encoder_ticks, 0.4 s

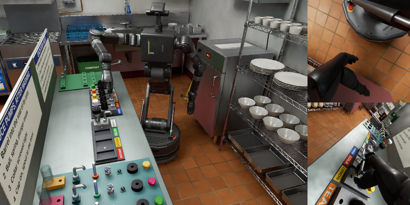R joints 111 49 -119 92 86 -41 20, 573 -251 983, 2 -7 -100, 91 42 -1, 14, tips 14 33 124, 23 61 125, 5 62 125, -10 43 56, -22 41 51. L joints -34 29 -43 52 7 -14 43, -223 321 428, -73 0 -68, -68 0 73, 96, tips 15 12 123, 21 -106 124, 4 -106 125, -13 -107 122, -28 -104 102. Torso joints 306. Base. Camera 1915 258 1705, -86 -13 -50, -16 99 2
3309,2608,693,3091,3027,1578,2279,14,14,33,124,23,61,125,5,62,125,-10,43,56,-22,41,51,1663,2379,1564,2637,2129,1889,2536,96,15,12,123,21,-106,124,4,-106,125,-13,-107,122,-28,-104,102,306,0,0,2048

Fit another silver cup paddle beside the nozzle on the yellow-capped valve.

3288,2624,695,3099,3008,1614,2299,0,17,59,114,22,47,120,6,51,119,-10,43,56,-22,41,51,1663,2379,1563,2638,2130,1889,2536,96,15,12,123,21,-106,124,4,-106,125,-13,-107,122,-28,-104,102,306,0,0,2048
